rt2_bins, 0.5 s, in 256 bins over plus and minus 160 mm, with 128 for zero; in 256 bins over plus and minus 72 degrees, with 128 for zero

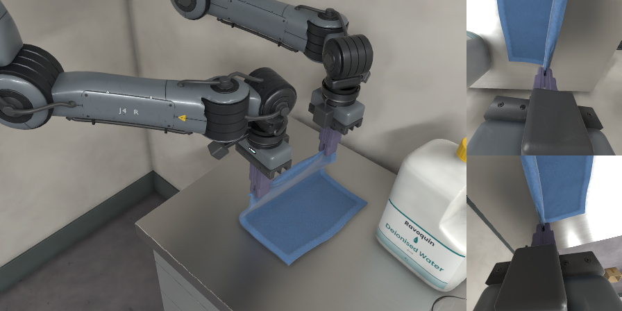R 329 84 920, 0 0 -100, 99 -15 0, 4. L 358 264 926, 1 0 -100, -99 16 -1, 4. Base. Camera 671 -366 1521, -50 54 -68, 73 69 2

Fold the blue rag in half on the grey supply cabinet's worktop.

0 167 122 106 129 128 126 255 168 121 104 128 128 127 255 128 128 128
